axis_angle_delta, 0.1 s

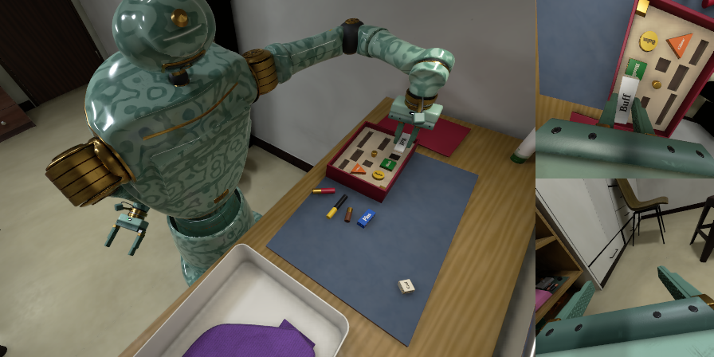R -132 -323 497, 36 -89 -28, -93 -36 -4, 110. L 519 418 841, 0 -1 -100, -99 -13 0, 25. Base. Camera 657 -242 1367, -50 45 -74, 74 67 -9

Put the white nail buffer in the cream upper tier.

right position: 0.0 0.0 0.0
left position: -0.7 2.7 -2.3; rotation: 0.14 0.00 -0.99 3.8; gripper: 1.9
base: 0.0 0.0 0.0
